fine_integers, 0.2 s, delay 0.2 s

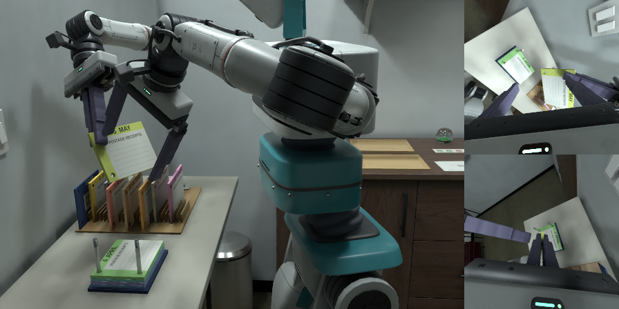R 488 73 265, -8 58 -81, 68 -56 -47, 5. L 423 129 253, 37 -42 -83, 63 -54 56, 122. Base. Camera 360 1019 505, -14 -95 -29, -99 15 -3
48840,7252,26492,-23359,-9656,-1998,536,42255,12872,25310,23423,10471,2412,12219,0,0,0

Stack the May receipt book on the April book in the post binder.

49786,9892,28294,-22743,-5786,-1174,0,42804,10411,27334,22232,7323,3157,12219,-8,-1,0
